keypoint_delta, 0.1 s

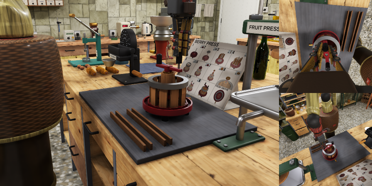R 144 134 910, 0 100 0, -84 0 -54, 20. Base. Camera 1234, 0 31 95, 100 0 0

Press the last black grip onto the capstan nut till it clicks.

R499507500485500489518500511 B500500500
